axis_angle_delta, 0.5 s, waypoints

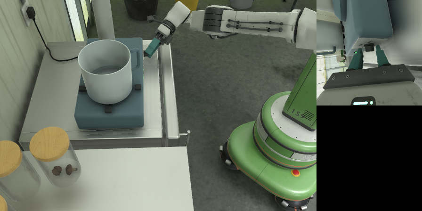R 440 -614 901, 90 5 -44, -39 -38 -84, 39. Camera 1132 72 1762, -46 -42 -78, -68 73 1

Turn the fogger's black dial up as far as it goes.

position: -5.2 3.4 3.6; rotation: 0.06 0.07 1.00 0.4; gripper: 5.4
